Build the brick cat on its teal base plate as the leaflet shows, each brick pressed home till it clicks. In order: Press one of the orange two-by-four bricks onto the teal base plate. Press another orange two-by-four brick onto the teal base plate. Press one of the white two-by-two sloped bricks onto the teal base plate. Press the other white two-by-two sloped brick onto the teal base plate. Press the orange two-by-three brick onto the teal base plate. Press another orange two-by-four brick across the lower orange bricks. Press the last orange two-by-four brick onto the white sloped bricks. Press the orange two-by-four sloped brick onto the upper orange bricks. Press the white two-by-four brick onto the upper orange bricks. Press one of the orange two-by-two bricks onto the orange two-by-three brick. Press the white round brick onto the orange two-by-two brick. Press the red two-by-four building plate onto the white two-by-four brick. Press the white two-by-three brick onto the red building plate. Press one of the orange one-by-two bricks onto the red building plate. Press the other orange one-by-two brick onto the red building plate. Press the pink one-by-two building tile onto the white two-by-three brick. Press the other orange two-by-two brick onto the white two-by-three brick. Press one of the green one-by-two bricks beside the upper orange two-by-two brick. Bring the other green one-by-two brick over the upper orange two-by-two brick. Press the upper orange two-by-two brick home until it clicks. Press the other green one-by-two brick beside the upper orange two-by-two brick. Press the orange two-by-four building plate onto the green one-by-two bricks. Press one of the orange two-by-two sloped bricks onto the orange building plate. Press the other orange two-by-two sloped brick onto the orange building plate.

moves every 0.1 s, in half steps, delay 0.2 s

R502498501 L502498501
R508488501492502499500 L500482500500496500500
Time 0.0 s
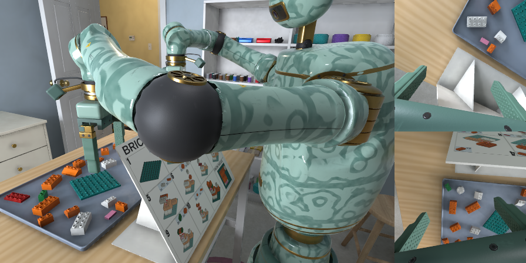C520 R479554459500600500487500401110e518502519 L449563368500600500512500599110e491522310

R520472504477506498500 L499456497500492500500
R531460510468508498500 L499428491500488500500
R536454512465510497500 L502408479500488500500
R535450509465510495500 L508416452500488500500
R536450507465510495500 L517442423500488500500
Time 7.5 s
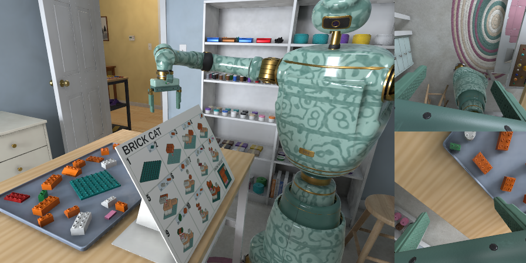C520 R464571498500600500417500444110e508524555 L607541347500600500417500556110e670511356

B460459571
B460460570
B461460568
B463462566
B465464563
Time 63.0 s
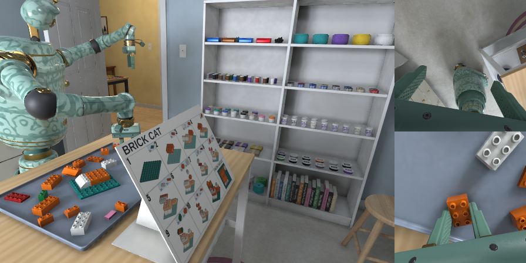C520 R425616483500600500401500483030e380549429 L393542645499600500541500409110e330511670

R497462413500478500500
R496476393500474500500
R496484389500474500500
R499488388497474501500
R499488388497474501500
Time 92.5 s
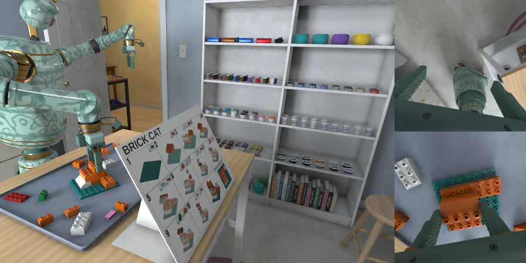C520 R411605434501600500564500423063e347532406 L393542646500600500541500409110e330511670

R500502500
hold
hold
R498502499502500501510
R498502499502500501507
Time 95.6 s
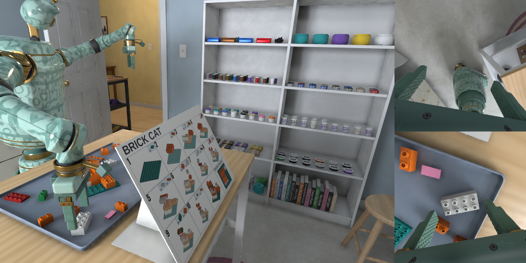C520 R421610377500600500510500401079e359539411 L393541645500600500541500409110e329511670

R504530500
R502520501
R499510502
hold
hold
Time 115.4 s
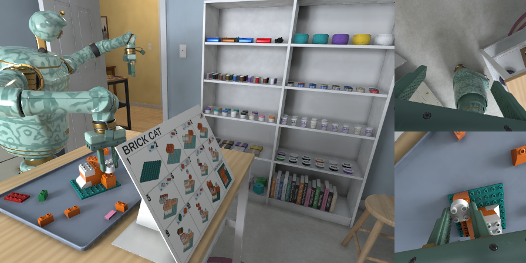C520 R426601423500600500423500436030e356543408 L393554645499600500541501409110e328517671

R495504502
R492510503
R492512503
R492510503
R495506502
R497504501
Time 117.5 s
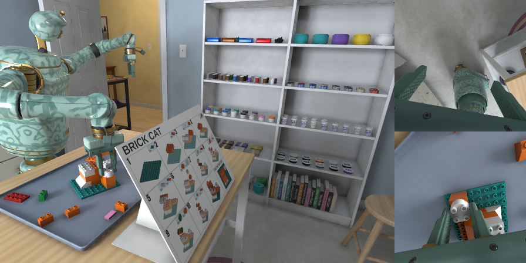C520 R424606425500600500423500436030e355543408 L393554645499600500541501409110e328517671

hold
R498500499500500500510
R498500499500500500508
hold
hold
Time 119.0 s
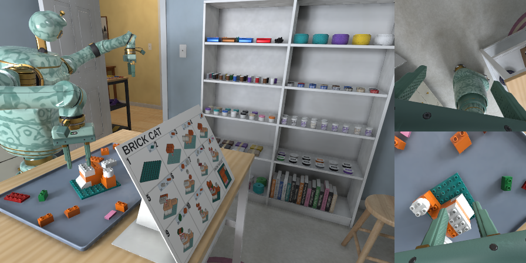C520 R402597418500600499406500466058e335540403 L393554645499600500541501409110e328517671

R402522470500538500500e402500513
R402522470499538502500e402502520
R405522469499538502500e402504526
R405524469500538500500e408506533
R413526475500534500500e422508534
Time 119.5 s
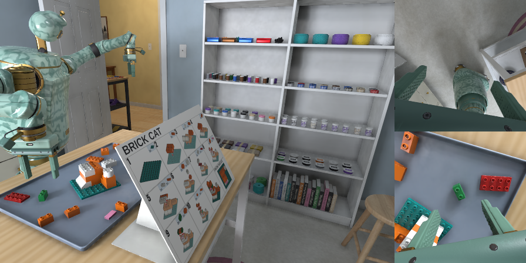C520 R377603411500600500400500500070e308540406 L393553645499600500541501409110e328517671

R433532480499528502500
R459526488499520502500
R483512493
hold
hold
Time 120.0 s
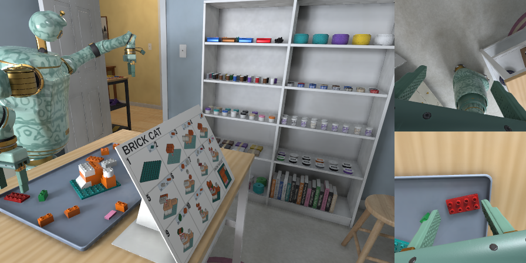C520 R360610406500600500403500525070e290542413 L393554645499600500541501409110e328517671

hold
R499520504
R497538507
R498540506
R499530502
R500516500
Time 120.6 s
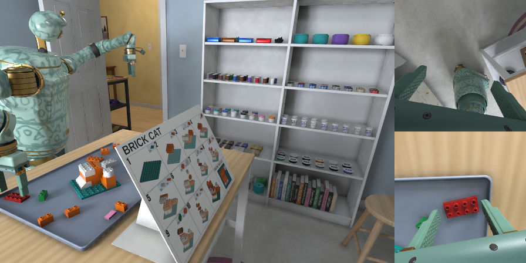C520 R359614407500600500403500525070e290543414 L393554645499600500541501409110e328517671

hold
hold
R498498499500500500460
R498498499500500500460
R500500500500500500460
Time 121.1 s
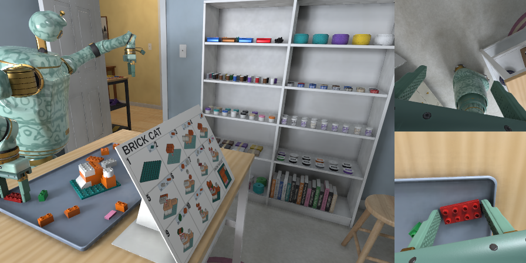C520 R359619407500600500403500525070e290545413 L393553645499600500541501409110e328517671

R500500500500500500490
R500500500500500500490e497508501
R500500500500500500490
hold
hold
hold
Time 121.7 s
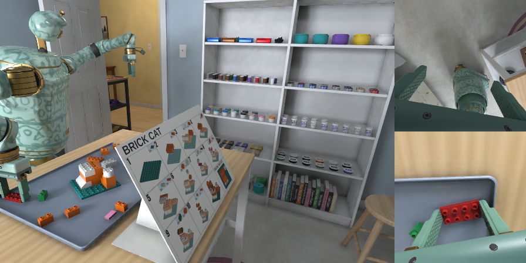C520 R359619407500600500403500525063e290546413 L393553645499600500541501409110e328517671

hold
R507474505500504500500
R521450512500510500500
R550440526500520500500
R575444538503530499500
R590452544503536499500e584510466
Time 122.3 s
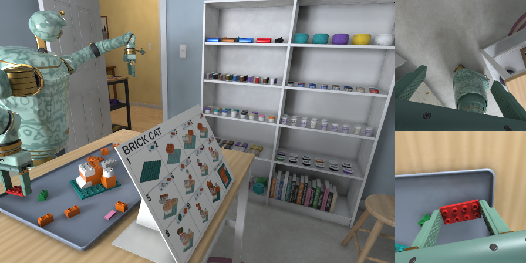C520 R362612408500600499405500530063e291544413 L393553645499600500541501409110e328517671

R595458548500536500500e599512468
R597460549500536500500e607508473
R595462548501536498500
R592468545501536498500
R587478542501536498500
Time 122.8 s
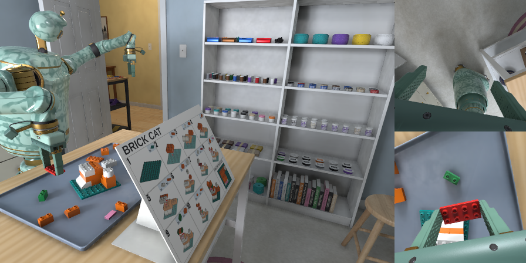C520 R387600420499600500419500559063e314545405 L393554645499600500541501409110e328517671

R563502531501526498500
R538522519501516498500
R514518508
hold
R498500499
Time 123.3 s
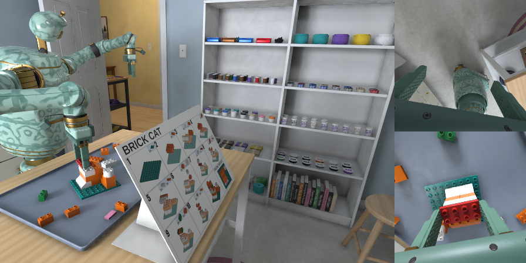C520 R404599428500600500435500576063e336544404 L393554645499600500541501409110e328517671

hold
hold
R499504502499500502500
R499508504497500503500
R500508504497500503500
R503506503499500502500
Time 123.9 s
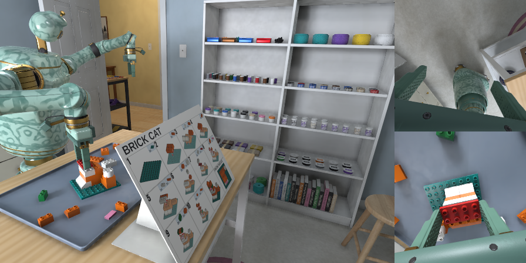C520 R404600428500600500435500576063e336544404 L393553645499600500541501409110e328517671

R502504501
R502506501
R500512500
R498520499
R498526499
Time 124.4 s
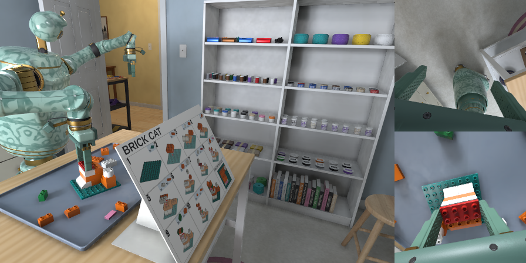C520 R404602429498600499435500576063e338543404 L393553645499600500541501409110e328517671

R498530499
hold
hold
R498508499
R498498499
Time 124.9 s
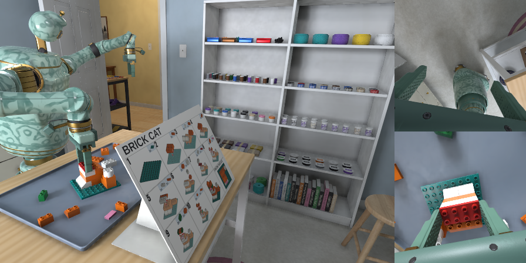C520 R404603429499600498435500576063e338543404 L393554645499600500541501409110e328517671

R498496499
hold
hold
hold
hold
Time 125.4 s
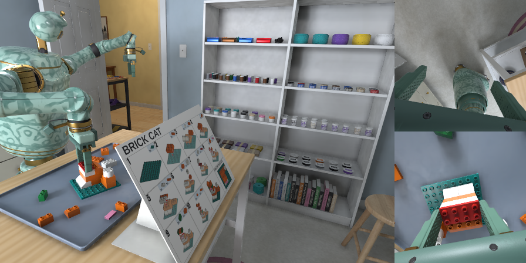C520 R404603429498600499435500576063e338543404 L393554645499600500541501409110e328517671

R498500499
hold
R500500500500500500510
R500500500500500500507
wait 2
R499494502
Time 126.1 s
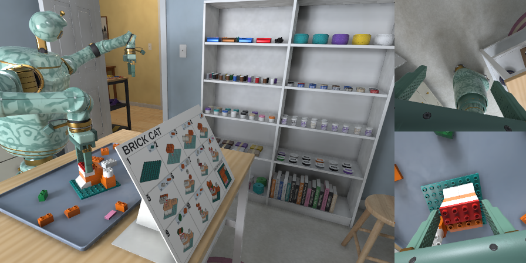C520 R404603428498600499435500576072e338543404 L393553645499600500541501409110e328517671

R500472506
R502454516500498500500
R511462549500494500500
R521484583502490501500
R525510600503488499500
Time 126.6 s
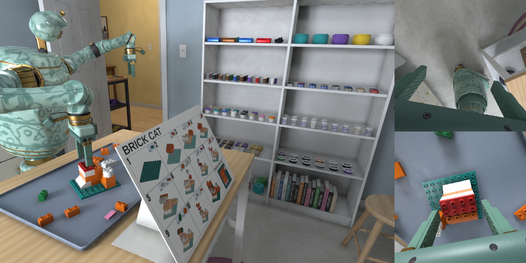C520 R404598430499600499435500576070e339543404 L393553645499600500541501409110e328517671

R527526603501488498478
R523540601501488498500
R520548592503490499500e576494530
R515554566503492499500
R509550538503494499500
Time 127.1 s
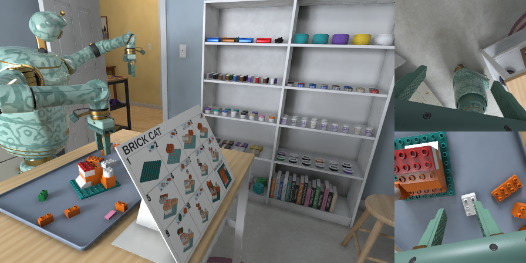C520 R411602456499600499427500568048e357542408 L393553645499600501541501409110e328517671

R500536517503496499500
R500512504
R500500500
hold
R498502499
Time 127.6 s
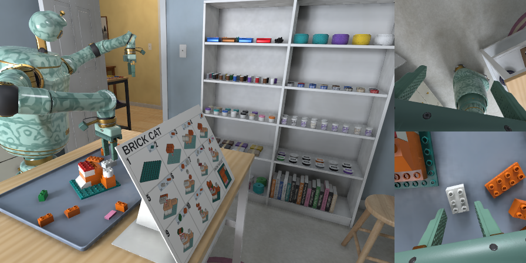C520 R413610464500600500425500566048e365542412 L393554645499600500541501409110e328517671

R500514496
R498526493
R498528495
R498522499
R499512502
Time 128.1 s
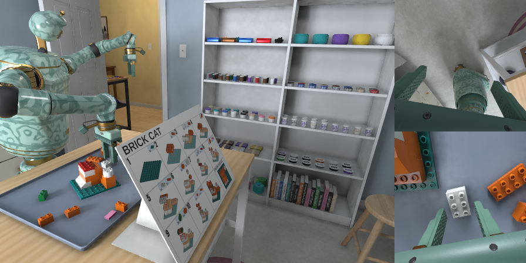C520 R413613463500600500425500566048e365543412 L393554645499600500541501409110e328517671

R500504500
hold
R498500499500500500460
R498498499500500500460
R500498500500500500460
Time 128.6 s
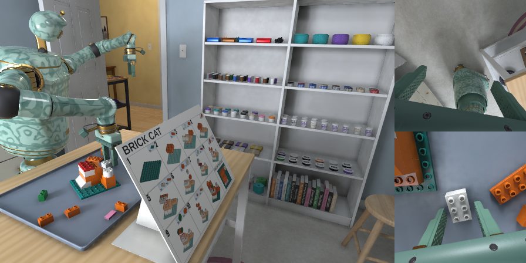C520 R413617463500600500425500566048e365544412 L393554645499600500541501409110e328517671

hold
hold
hold
R498476499
R498450499500502500500
R497424490500504500500
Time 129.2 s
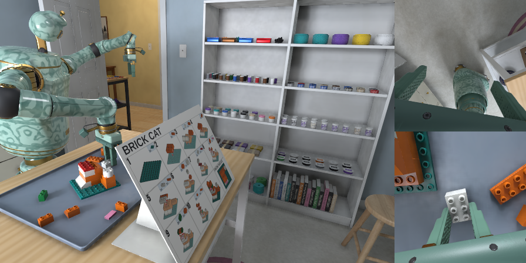C520 R413616463500600500425500566030e366544412 L393554645499600500541501409110e328517671

R492416476500508500500
R485426449500510500500
R480446424499510502500
R478464408497510501500
R476478403497510501500
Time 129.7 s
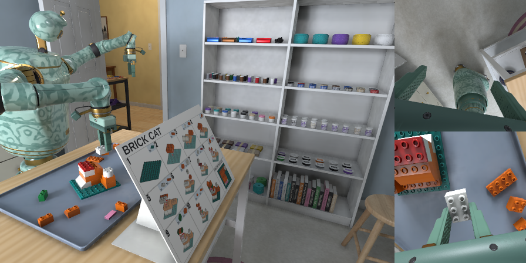C520 R412599458501600500428500569030e358541409 L393554645499600500541501409110e328517671

R475486404497510501500
R478494412499510502500
R484508436
R488518459498504499500e474510494
R495516481498502499500e488508498
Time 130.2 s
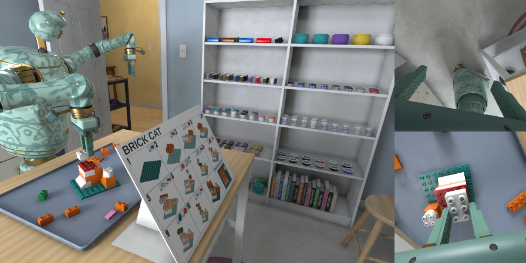C520 R405594432500600500435500576030e341542404 L393553645499600500541501409110e328517671

R498506493e496504499
Re501500498
R498498499
hold
R500500500
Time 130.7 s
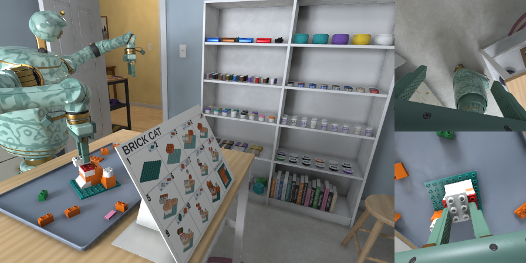C520 R404596429500600500435500576030e337544404 L393553645499600500541501409110e328517671

R499504502
R499510502
R501510503
R504506501
R502504501
R500506500
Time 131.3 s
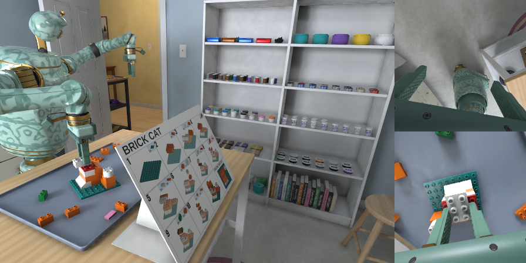C520 R404598429500600500436500576030e338544404 L393554645499600500541501409110e328517671

R500510500
R498516499
R498520499
R498518499
R498518499499500502500
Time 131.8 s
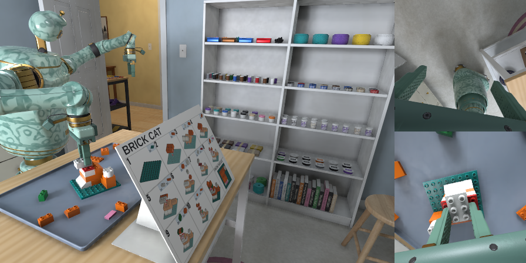C520 R405599429500600500435501576030e338544404 L393553645499600500541501409110e328517671

hold
R498510499
R498502499
R498500499
hold
hold
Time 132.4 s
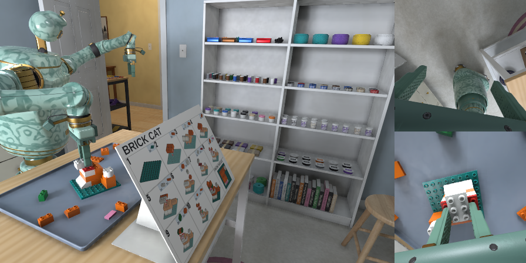C520 R405599429500600500436500576030e338544404 L393554645499600500541501409110e328517671

R498500499500498500510
R498500499500498500507
hold
hold
R500488500
R502466501
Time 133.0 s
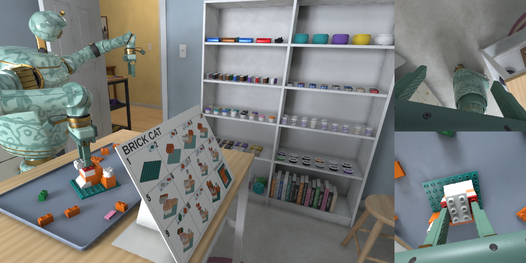C520 R405599429500600500435500576037e338544404 L393553645499600500541501409110e328517671

R516454487500494500500
R539458466500486500500
R558478450500480500500
R569506443500480500500
R573526438500480500500
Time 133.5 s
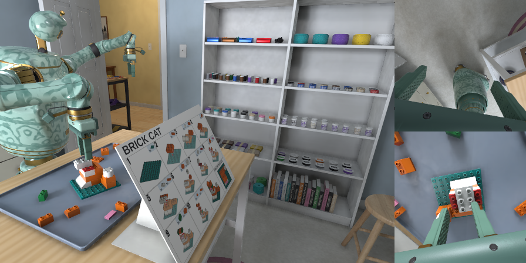C520 R409592426500600500431500573037e341542404 L393553645499600500541501409110e328517671

R572534438500478500500
R572534438498478499500
R573532438498480499500
R571536440499480497500
R567544444499478497500e575502540
